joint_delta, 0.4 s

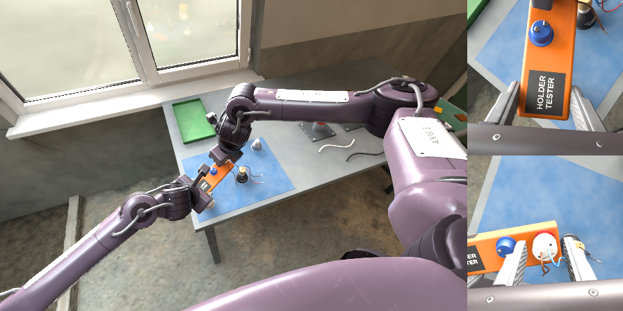R joints 80 42 -93 100 -68 -24 118, 543 -152 170, 34 5 -94, 41 -91 10, 42. L joints 35 26 -66 103 -32 -54 -137, 490 -54 121, 53 -35 -77, -80 -51 -31, 55. Torso joints 765. Base. Camera 128 -28 728, 59 -22 -78, -35 -94 0

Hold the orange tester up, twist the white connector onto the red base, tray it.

R506506506513487504511499 L500500498502505500499490
